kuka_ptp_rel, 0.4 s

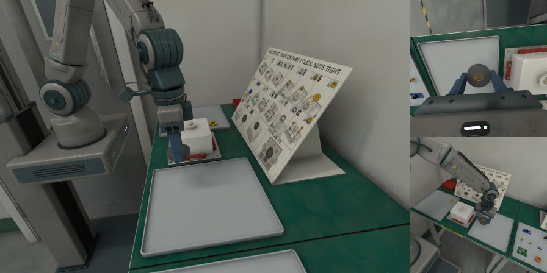R joints 10 25 -36 112 19 49 -57, 409 -291 107, 0 0 -100, -1 100 0, 55. Torso joints 448. Base. Camera 447 -750 376, 6 88 -47, 99 -11 -9

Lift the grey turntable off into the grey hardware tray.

PTP_REL {A1 11.14, A2 8.89, A3 1.51, A4 -7.45, A5 5.50, A6 0.24, A7 -11.27}
GRIP(44.8)
